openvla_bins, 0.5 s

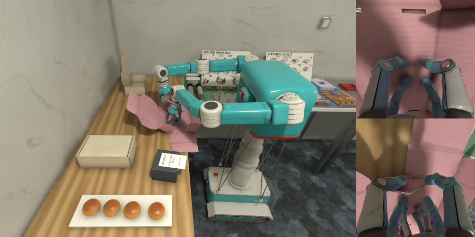R -65 -112 1199, 18 78 60, 87 16 -47, 45, tips 0 -29 123, 29 0 123, 0 29 123, -29 0 123. L -29 22 1123, -12 81 58, -61 40 -69, 35, tips 0 24 123, 24 0 122, 0 -24 123, -26 0 124. Base. Camera 692, 3 -81 -59

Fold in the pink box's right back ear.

127 149 143 127 129 131 71 128 131 128 124 128 128 128 123 128 132 128 128 128 127 128 128 123 135 90 128 128 128 129 128 128 128 127 129 129 128 128 128 128 128
